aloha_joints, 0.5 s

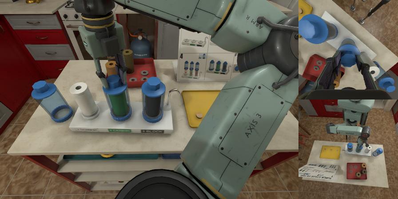R joints 35 118 -59 113 -51 104 41, 520 191 210, 0 0 -100, -76 65 0, 40. Torso joints 605. Base. Head 13 48. Camera 233 17 473, 65 15 -74, 22 -98 0
[0.615, 2.055, -1.022, 1.974, -0.895, 1.811, 0.720, 0.34, 0.605, 0.000, 0.000, 0.000, 0.221, 0.838]

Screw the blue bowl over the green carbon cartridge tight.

[0.619, 2.065, -1.027, 1.975, -0.892, 1.805, 1.818, 0.25, 0.605, 0.000, 0.000, 0.000, 0.218, 0.836]
